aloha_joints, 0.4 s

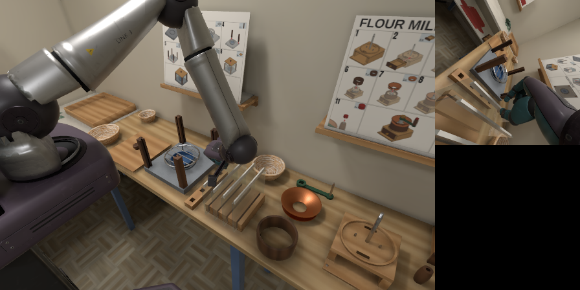R joints 15 69 -28 102 -90 -77 -20, 457 -113 180, 44 11 -89, 5 99 15, 7, tips 15 31 125, 16 62 126, 6 44 74, -10 40 66, -21 39 59. Torso joints 963. Base. Camera -16 -493 702, 63 51 -59, 59 -80 -6
[0.265, 1.204, -0.484, 1.785, -1.567, -1.345, -0.356, 0.07, 0.015, 0.031, 0.125, 0.016, 0.062, 0.126, 0.006, 0.044, 0.074, -0.010, 0.040, 0.066, -0.021, 0.039, 0.059, 0.963, 0.000, 0.000, 0.000]

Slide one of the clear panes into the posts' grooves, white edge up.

[0.265, 1.217, -0.477, 1.779, -1.558, -1.339, -0.361, 0.05, 0.015, 0.033, 0.125, 0.016, 0.060, 0.126, 0.006, 0.044, 0.074, -0.010, 0.040, 0.066, -0.021, 0.039, 0.059, 0.963, 0.000, 0.000, 0.000]
